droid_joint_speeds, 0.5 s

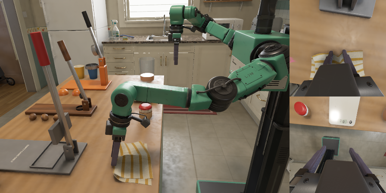R joints 114 50 -85 119 115 -102 73, 399 -132 220, 0 0 -100, 0 -100 0, 80. L joints 65 33 -46 47 51 -84 18, 616 393 15, 21 5 -98, 24 -97 0, 32. Torso joints 778. Camera 445 932 485, 10 -91 -41, -99 -10 -2

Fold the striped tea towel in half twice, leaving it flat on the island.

[0.00, 0.00, 0.00, 0.00, 0.00, 0.00, 0.00, 0.00, 0.03, -0.03, -0.02, -0.07, 0.00, 0.01, -0.03, 0.63, 0.000]
